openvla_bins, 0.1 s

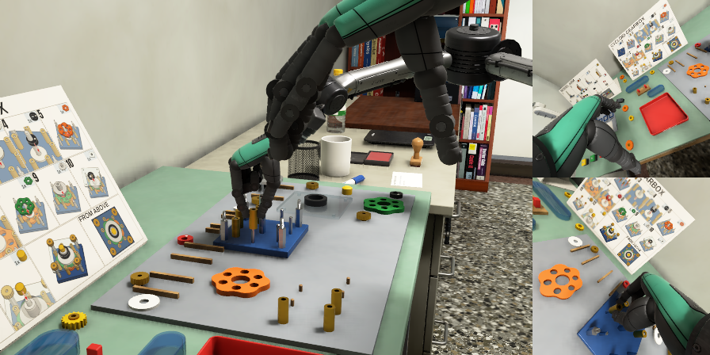R -22 53 989, -3 96 26, -100 -3 0, 2, tips 15 34 125, 16 56 126, 7 45 63, -10 42 56, -22 42 51. L 73 -25 445, -1 96 28, 98 7 -21, 96, tips 15 12 123, 21 -106 124, 4 -106 125, -13 -107 122, -28 -104 102. Base. Camera 408, 1 -96 -28

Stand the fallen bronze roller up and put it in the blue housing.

128 130 128 128 128 128 0 128 128 128 128 128 128 128 128 128 128 128 128 128 128 128 128 128 128 128 128 128 255 128 128 128 128 128 128 128 128 128 128 128 128 128 128 128 128 128 128
